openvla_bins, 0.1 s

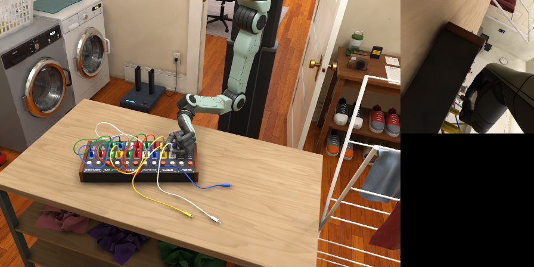R -114 69 1396, -65 59 -48, 75 42 -51, 0, tips 23 42 129, 25 66 131, 8 54 75, -14 52 67. Base. Camera 993, 6 -79 -60

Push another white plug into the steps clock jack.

128 128 128 128 128 128 0 128 128 128 128 128 128 128 128 128 128 128 128 128 128 128
